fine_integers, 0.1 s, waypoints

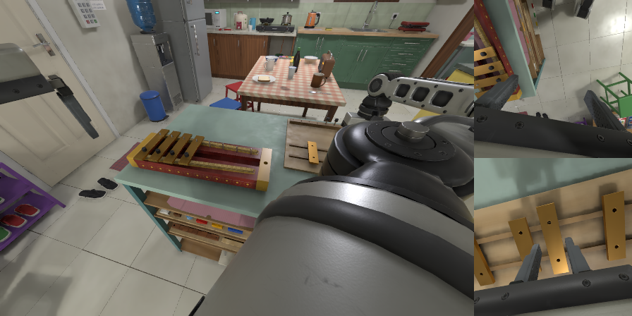R 51 -638 62, -6 13 -99, 91 41 0, 40. L 428 -20 275, 0 0 -100, 0 100 0, 110. Base. Head -51 44. Camera 92 -63 431, 45 -55 -70, -77 -63 0
5052,-63752,6205,-16448,-25346,-1158,4020,42789,-2037,27459,-28,31408,-10,11000,0,0,0,-8851,7752

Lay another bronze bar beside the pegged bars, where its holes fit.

5123,-63837,2988,-16432,-25413,-1035,4020,42837,-2118,27465,-25,31408,-7,11000,3,2,5,-8753,7706
